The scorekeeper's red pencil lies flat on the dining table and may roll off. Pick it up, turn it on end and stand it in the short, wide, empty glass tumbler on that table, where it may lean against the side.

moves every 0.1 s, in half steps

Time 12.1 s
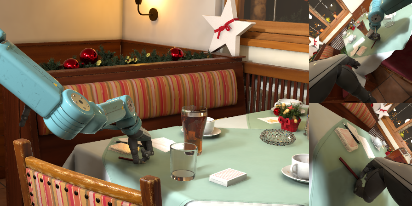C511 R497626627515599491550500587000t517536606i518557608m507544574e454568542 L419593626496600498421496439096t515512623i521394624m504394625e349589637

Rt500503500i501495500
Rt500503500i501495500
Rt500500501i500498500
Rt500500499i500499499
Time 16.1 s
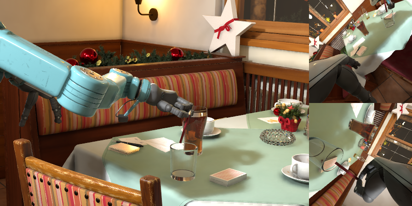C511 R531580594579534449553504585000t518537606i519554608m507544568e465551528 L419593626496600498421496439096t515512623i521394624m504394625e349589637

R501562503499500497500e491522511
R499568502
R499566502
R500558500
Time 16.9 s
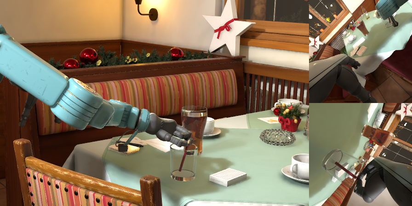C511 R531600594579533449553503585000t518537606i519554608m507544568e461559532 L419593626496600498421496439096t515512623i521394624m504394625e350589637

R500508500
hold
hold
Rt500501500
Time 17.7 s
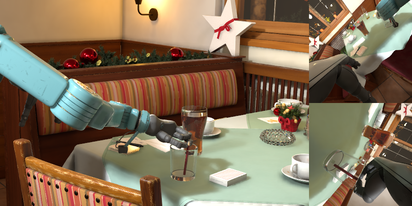C511 R531601594579533449553503585000t518536606i519555608m507544568e461559532 L419593626496600498421496439096t515512623i521394624m504394625e349589637

Rt500495501i499507500m500500502
Rt500497500m500500504
Rt500499500m500500505
R500498500m500500504
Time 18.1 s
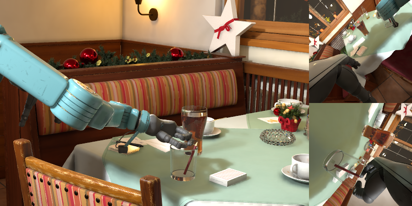C511 R531601594579533449553503585005t518532606i518561608m507543572e461559532 L419593626496600498421496439096t515512623i521394624m504394625e349589637

R497482501
R492462505m499500502
R481444512
R469436521e512480503
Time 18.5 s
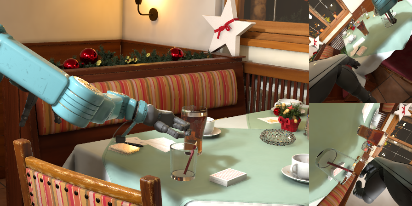C511 R528592596579533449553503585005t518533606i518561608m506543574e462557531 L419593626496600498421496439096t515512623i521394624m504394625e349589637

R455436529
R447440534
R450454533
R460466528
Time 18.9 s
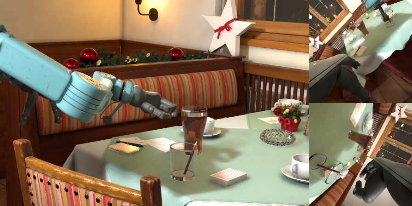C511 R518581602579533449553503585005t518533606i518561608m506543574e463555534 L419593626496600498421496439096t515512623i521394624m504394625e349589637

R476482516
hold
hold
hold
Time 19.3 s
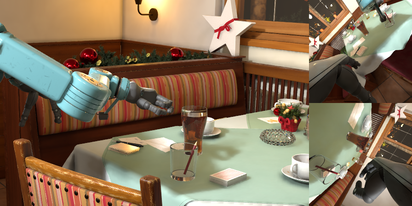C511 R516579604579533449553503585005t518533606i518561608m506543574e463555536 L419593626496600498421496439096t515512623i521394624m504394625e349589637

hold
hold
hold
hold
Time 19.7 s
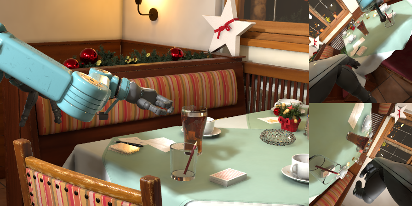C511 R516579604579533449553503585005t518533606i518561608m506543574e463555536 L419593626496600498421496439096t515512623i521394624m504394625e349589637

hold
hold
hold
hold
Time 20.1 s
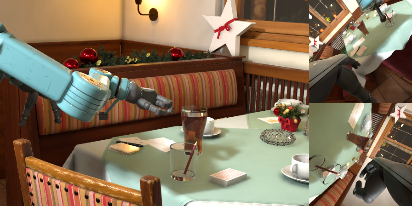C511 R516579604579533449553503585005t518533606i518561608m506543574e463555536 L419593626496600498421496439096t515512623i521394624m504394625e349589637

hold
hold
hold
hold
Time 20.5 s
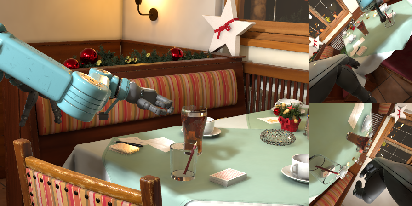C511 R516579604579533449553503585005t518533606i518561608m506543574e463555536 L419593626496600498421496439096t515512623i521394624m504394625e349589637

done
